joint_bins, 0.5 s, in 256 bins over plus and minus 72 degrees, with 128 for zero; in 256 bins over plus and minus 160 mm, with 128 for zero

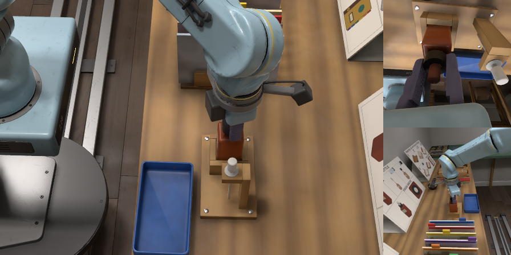R joints 11 27 -21 93 -10 72 107, 522 -224 119, 0 -1 -100, 32 -95 1, 29. Torso joints 393. Camera 478 -727 866, -2 56 -83, 100 3 0

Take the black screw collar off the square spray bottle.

143 127 152 127 117 127 35 0 128
